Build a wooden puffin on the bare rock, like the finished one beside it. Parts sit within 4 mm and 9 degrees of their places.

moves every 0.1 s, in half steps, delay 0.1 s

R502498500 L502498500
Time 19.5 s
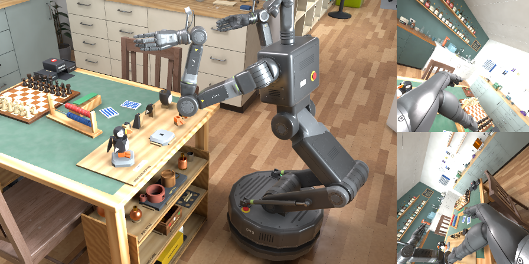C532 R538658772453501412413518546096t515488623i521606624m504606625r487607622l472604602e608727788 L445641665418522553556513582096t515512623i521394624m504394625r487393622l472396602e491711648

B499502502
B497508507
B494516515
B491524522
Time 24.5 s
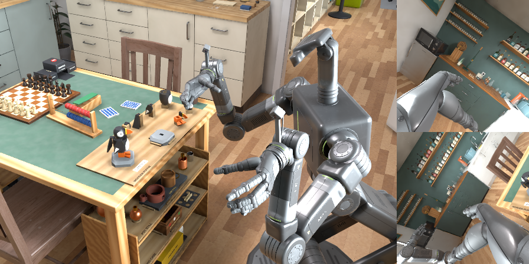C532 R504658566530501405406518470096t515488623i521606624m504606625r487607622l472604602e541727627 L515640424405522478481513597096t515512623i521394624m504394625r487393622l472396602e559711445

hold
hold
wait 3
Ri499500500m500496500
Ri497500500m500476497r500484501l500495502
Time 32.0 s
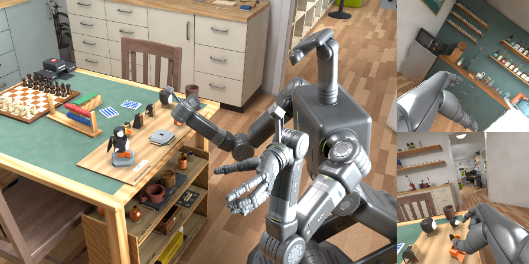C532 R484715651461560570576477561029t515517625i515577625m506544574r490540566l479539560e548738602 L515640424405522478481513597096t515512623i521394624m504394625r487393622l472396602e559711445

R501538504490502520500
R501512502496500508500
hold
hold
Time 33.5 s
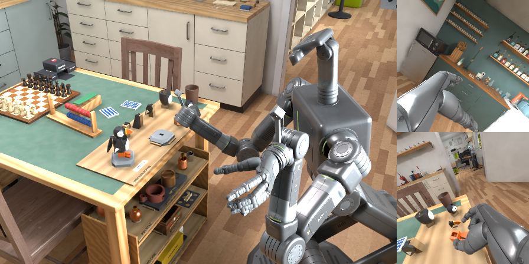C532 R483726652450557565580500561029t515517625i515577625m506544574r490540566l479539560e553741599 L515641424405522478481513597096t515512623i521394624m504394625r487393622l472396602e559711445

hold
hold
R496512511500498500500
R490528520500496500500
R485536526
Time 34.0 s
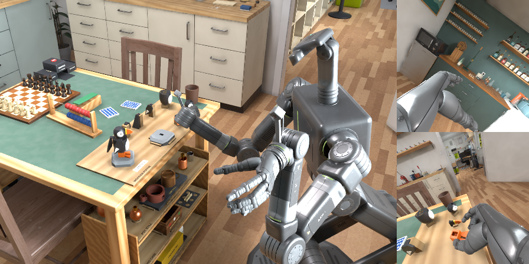C532 R483728653450557565579500561029t515517625i515577625m506544574r490540566l479539560e553741600 L515641424405522478481513597096t515512623i521394624m504394625r487393622l472396602e559711445

R482534526t500504500i500497500
R484528522498498501500t500510500i500492500
R489520518t500513500i500488500
R494512512t500511500i500488500
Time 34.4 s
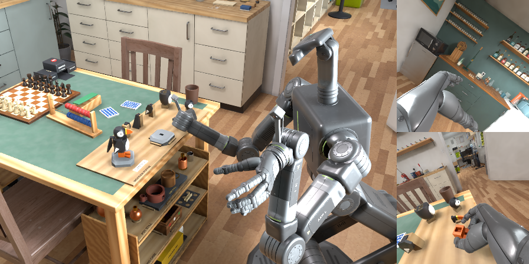C532 R479735658449557564578500563020t515523625i515572625m506544574r490540566l479539560e553742602 L515641424405522478481513597096t515512623i521394624m504394625r487393622l472396602e559711445

R498504507t500505499i500495499m500500499r500500499
Rt501511497i501490497m500500497r500500497l500500498
Rt502518494i503484494
R501500502t502519493i503482494m500500497r500500497l501500497
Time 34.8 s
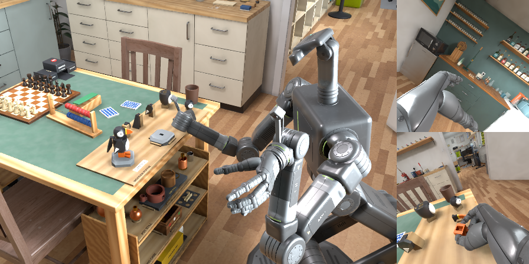C532 R478736659448557564578500563012t515528624i515566625m506544572r490540565l479539559e553742603 L515640424405522478481513597096t515512623i521394624m504394625r487393622l472396602e559711445

Rt501520493i502481494m500500497r500500497
R501496502m500500497r500500497l501501498
R501478502m500500497r500500497l500500498
R500454500t502519494m500500497r500500497l500500498
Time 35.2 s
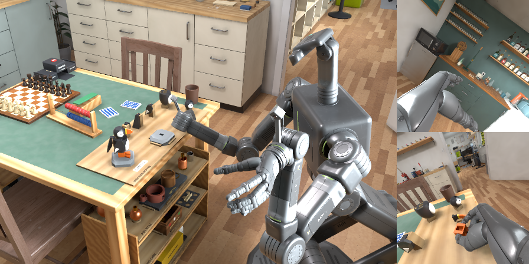C532 R478736659449557564578500563011t515529624i515566625m506544569r490540561l479540556e553742603 L515641424405522478481513597096t515512623i521394624m504394625r487393622l472396602e559711445

R496430491500496500500e476482505
R489420476500490500500i503481494m500500497r500501497l500501498e474480502
R476438451500478500500
R462468426500468500500
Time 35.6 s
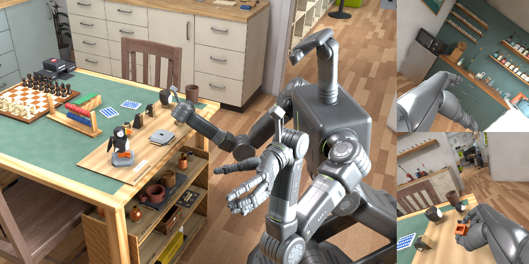C532 R476722656446557561575500566011t515529624i515566625m506544565r491540558l479540553e549739603 L515640424405522478481513597096t515512623i521394624m504394625r487393622l472396602e559711445

R455496412501462502500m500501498r499501499l500501498
R452510408501460502500e514510492
R458526417500464500500e515512504
R464534432500470500500r500502499
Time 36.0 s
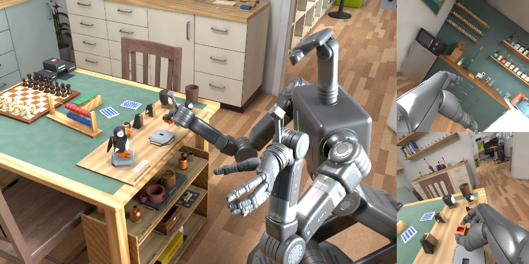C532 R466722637431557545555500584011t515529624i515566625m506545563r490541557l478542551e550739599 L515641424405522478481513597096t515512623i521394624m504394625r487393622l472396602e559711445

R479538458498480501500
R493534483
R499520498
R501508502500498500500
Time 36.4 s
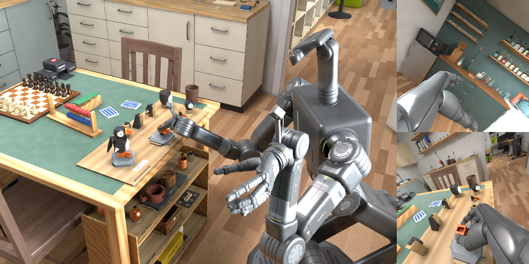C532 R462729629426557537545500589011t515529624i515566625m506545563r490543556l478542551e553741598 L515641424405522478481513597096t515512623i521394624m504394625r487393622l472396602e559711445

hold
hold
hold
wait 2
R501498502499502498500
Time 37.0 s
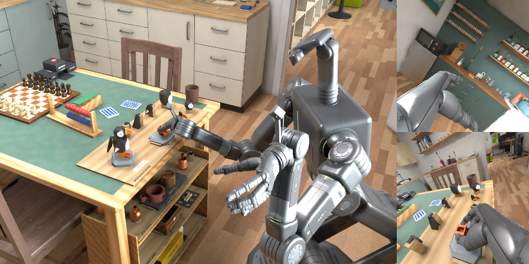C532 R462730629426557536544500590011t515529624i515566625m506545563r490543556l478542551e554742598 L515641424405522478481513597096t515512623i521394624m504394625r487393622l472396602e559711445

R500498500499502496500
R498498501500502493500
R498498501498502491500
R501498502497502492500
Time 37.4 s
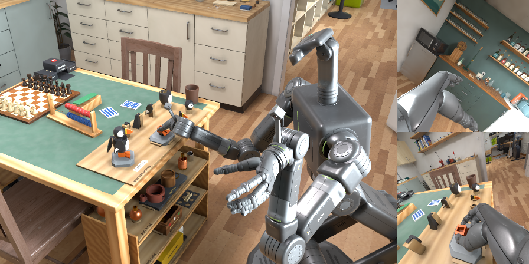C532 R462730629429560537545499589011t515529624i515566625m506545563r490543556l478542551e553741598 L515641424405522478481513597096t515512623i521394624m504394625r487393622l472396602e559711445

R500496500498502494500
R501498502499502496500
R501500502
R501502502499500498500
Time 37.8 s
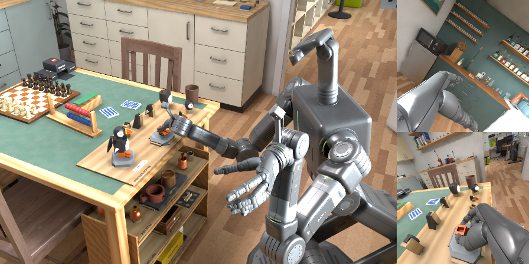C532 R462730629432563537547498588011t515529624i515566625m506545563r490543556l478542551e551739597 L515641424405522478481513597096t515512623i521394624m504394625r487393622l472396602e559711445

R501502502
R501502502
R501502502
R501502502
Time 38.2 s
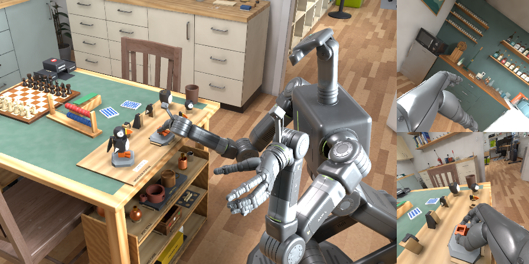C532 R461731629432563537546498589011t515529624i515566625m506545563r490543556l478542551e551739597 L515641424405522478481513597096t515512623i521394624m504394625r487393622l472396602e559711445

R501502502
R501504502
R501508502
R502510503
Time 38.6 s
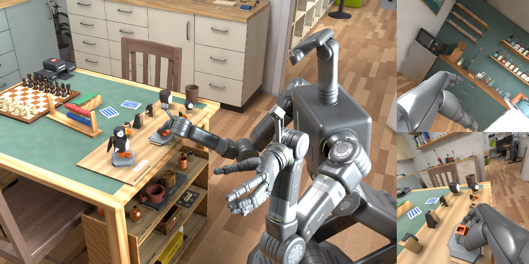C532 R461732629432563537546498589011t515529624i515566625m506545563r490543556l478542551e551740597 L515641424405522478481513597096t515512623i521394624m504394625r487393622l472396602e559711445

R502510503
R501508502t501519495
R501504502
hold
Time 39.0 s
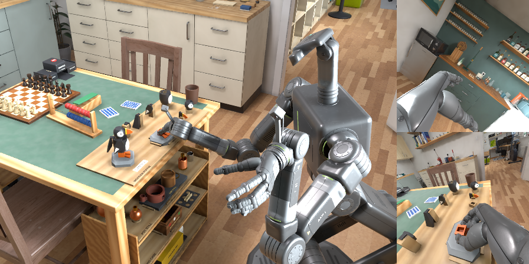C532 R462734629432563537546498589011t515529624i515566625m506545563r490543556l478542551e552740597 L515641424405522478481513597096t515512623i521394624m504394625r487393622l472396602e559711445

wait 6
Rt500513497i502487497
R501498502499500498500t500503499i501497499e495498514
Rt500499500i500501500e494498519
R500500503500500500500t500499500i500501500
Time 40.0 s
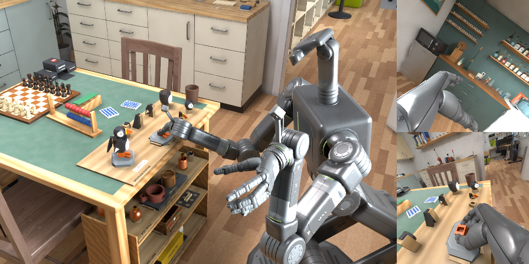C532 R462734629432564537546498589012t515528624i515567625m506545563r490543556l478542551e552740598 L515641424405522478481513597096t515512623i521394624m504394625r487393622l472396602e559711445

R501500502501500502500t500498500i500501500
R501498502t500498500i500502500
Rt500492500i500507500m500499503r500499502l500499501
Rt500491500i500508500m500499506r500497503l501497503
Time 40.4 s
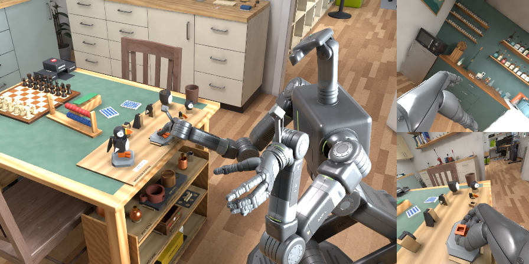C532 R462734629432563537546498589016t515526624i515569625m506545563r490543556l478542551e551740599 L515641424405522478481513597096t515512623i521394624m504394625r487393622l472396602e559711445

Rt500493500i500505500m500500506r500499505l501498505
Rm500500506r500499504
R507490500m500500505l500500502e499500506
R518476494m500500504r500500502l500500502e501500504
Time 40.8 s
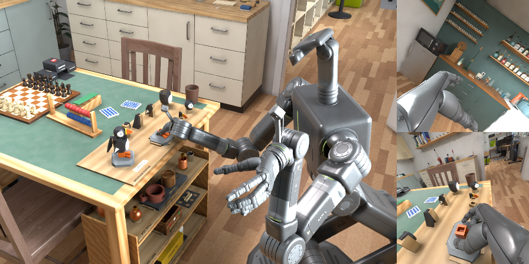C532 R461734629432563537546498589027t515517624i515576625m506544570r490541561l479539555e551740599 L515641424405522478481513597096t515512623i521394624m504394625r487393622l472396602e559711445

R528460504500498500500t500496500i500504500r500500502
R533450531498494501500t500490500i500510500r500500502
R529452566498490501500t500486500i500515500m500500501r500500502l500500502
R517466594500486500500t500487500i500513500r500500502
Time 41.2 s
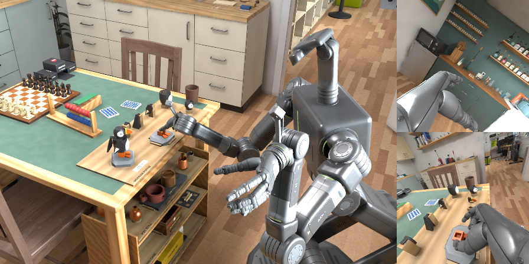C532 R466727630431563536545498589034t515513625i515580625m506544574r490541563l478539557e552741602 L515641424405522478481513597096t515512623i521394624m504394625r487393622l472396602e559711445

R509478610499486498500r500500502e511506572
R506482615499484498500l501500501e512502576
R506480615500484500500e512498576
R506480615498484501500e514494572
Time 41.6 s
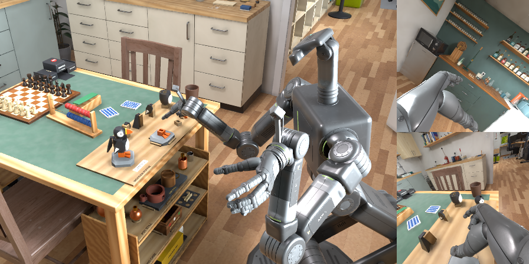C532 R468722651429564528535499594053t515500625i515593625m506544574r490541565l478539559e554742615 L515641424405522478481513597096t515512623i521394624m504394625r487393622l472396602e559711445

R506480615498486501500e512490570
R507480614500486500500e514486569
R506482612500484500500e514482569
R506480615498484501500e511478569
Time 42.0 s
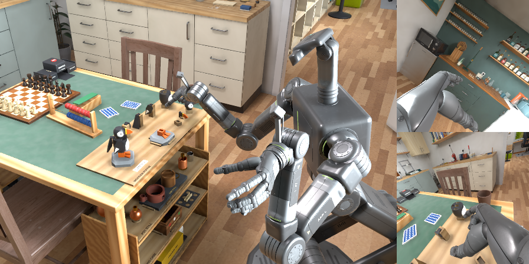C532 R469718674426564519525499597053t515500625i515593625m506544574r490541566l479539559e557740630 L515640424405522478481513597096t515512623i521394624m504394625r487393622l472396602e559711445

R506482610498486501500e510474564
R505486601500486500500
R499494580500490500500
R492510546500494500500
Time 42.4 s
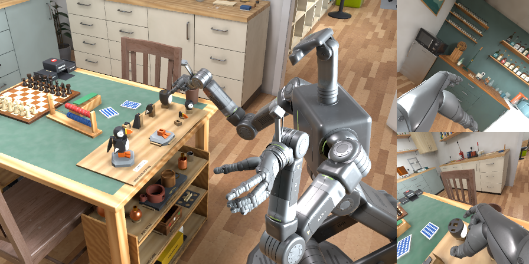C532 R469715696424564510514500599053t515500625i515593625m506544574r490541566l479539559e559735643 L515640425405522478481513597096t515512623i521394624m504394625r487393622l472396602e559711445

R489514518
R494508505
hold
hold
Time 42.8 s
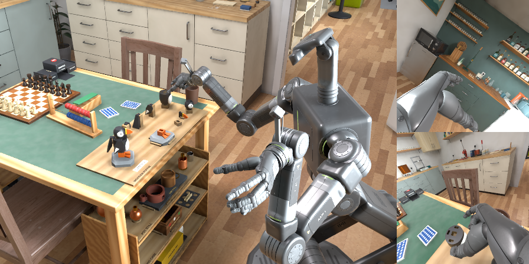C532 R467717703424564508511500599053t515500625i515593625m506544574r490541566l479539559e559733646 L515640425405522478481513597096t515512623i521394624m504394625r487393622l472396602e559711445

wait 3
R502498499
R502498496
hold
hold
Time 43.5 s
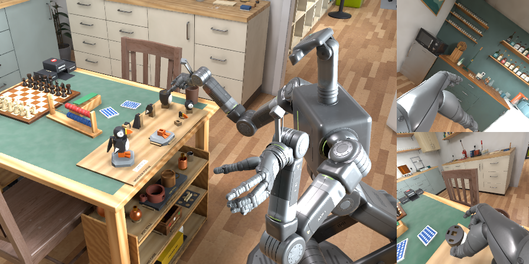C532 R468717702424564508511500599053t515500625i515593625m506544574r490541566l479539559e559733646 L515640425405522478481513597096t515512623i521394624m504394625r487393622l472396602e559711445

hold
R494508499
R486520498
R477530499
R476532501t500502500i500497500
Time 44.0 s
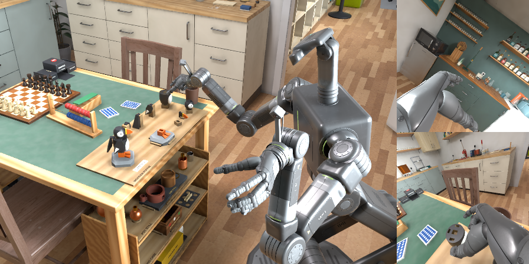C532 R466719702424564508511500599053t515500625i515593625m506544574r490541566l479539559e559734645 L515640425405522478481513597096t515512623i521394624m504394625r487393622l472396602e559711445

R480526500t500508500i500491500
R487516500t500511500i500488500
R493506500t500511500i500488500
R497502500t500509500i500495500
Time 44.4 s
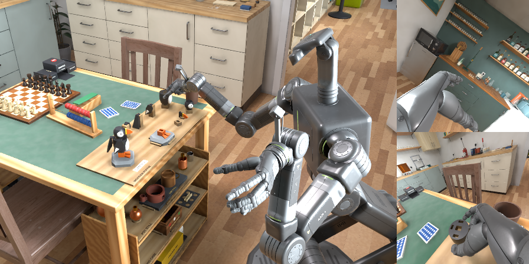C532 R462725702424564508511500599042t515507625i515585625m506544574r490541566l479539559e558734643 L515640425405522478481513597096t515512623i521394624m504394625r487393622l472396602e559711445

Rt500503500i500496500
Ri501495500
Rt500508499i501488499m500500497r500500498l500500498
Rt501516498i502482497r500500497
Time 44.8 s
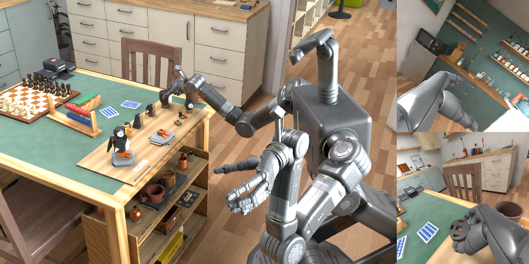C532 R461726702424564508511500599035t515512625i515580625m506544574r490541566l479539559e558734643 L515640425405522478481513597096t515512623i521394624m504394625r487393622l472396602e559711445

R502496499t502518498i502482497m500500497l501500497
R502478499t502520497i502480496m500500497r500500497
R502454496m500500497r500500497l501501497
R503430480500504500500m500500497r500500497e478480507
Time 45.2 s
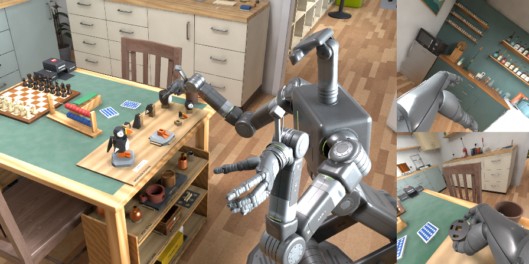C532 R461725702424565508511500599033t515513624i515578625m506544570r490541562l479539556e557733643 L515640425405522478481513597096t515512623i521394624m504394625r487393622l472396602e559711445

R503426458500506500500m500500497r500500497l500500498
R501444424500510500500m500500497l500500498
R501470397500512500500m500500497r500501497l500500498
R503486383500516500500
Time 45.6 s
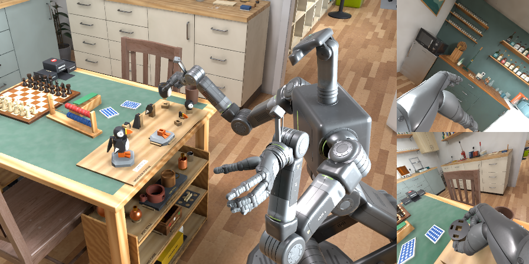C532 R461712694424565511515500599033t515513624i515578625m506544566r490541559l479540553e552731642 L515640425405522478481513597096t515512623i521394624m504394625r487393622l472396602e559711445

R504490380500516500500m500501497l500501499e480514435
R502490382500516500500r499501499e480508435
R503492383500516500500e478504434
R502492382500516500500r499501499l500501499e476500431
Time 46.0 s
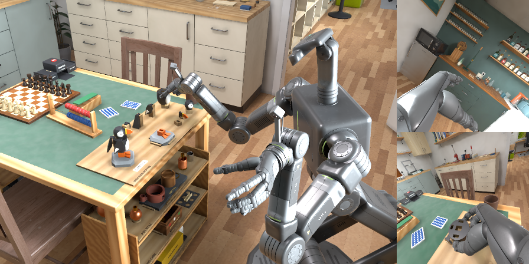C532 R462710671426565520526500597033t515513624i515578625m506545563r490542557l479541552e548734629 L515640424405522478481513597096t515512623i521394624m504394625r487393622l472396602e559711445

R501492380500516500500e475496429
R502490382500516500500e476492428
R503492386498514501500e479490428
R503502396498514501500e486490434
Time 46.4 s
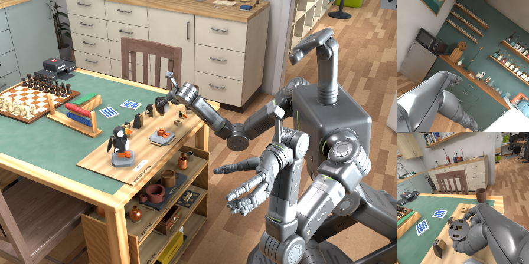C532 R462709647429564528537500593033t515513624i515578625m506545563r490542556l478542551e543733614 L515641424405522478481513597096t515512623i521394624m504394625r487393622l472396602e559711445

R503512413500512500500
R502522446
R501528477500502500500
R500522497
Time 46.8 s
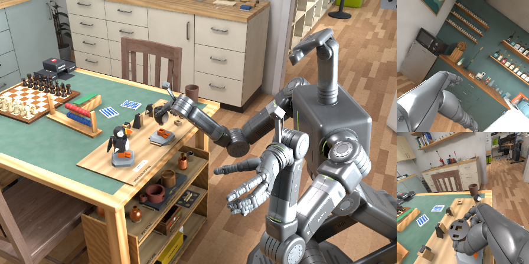C532 R462711629431564534544500590033t515513624i515578625m506545563r490542556l478542551e542732603 L515641424405522478481513597096t515512623i521394624m504394625r487393622l472396602e559711445

R501508502
hold
hold
hold
hold
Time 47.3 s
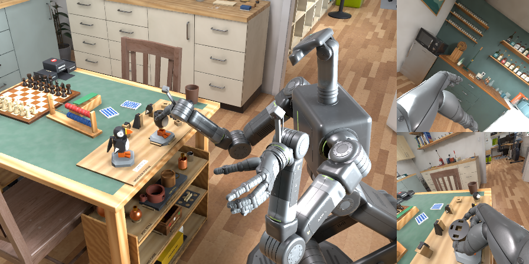C532 R462714628431564534545500590033t515513624i515578625m506545563r490542556l478542551e543733602 L515641424405522478481513597096t515512623i521394624m504394625r487393622l472396602e559711445

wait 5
R502498503
hold
R502498503
hold
hold
R501498502
hold
hold
R502500503
R502502503497502500500
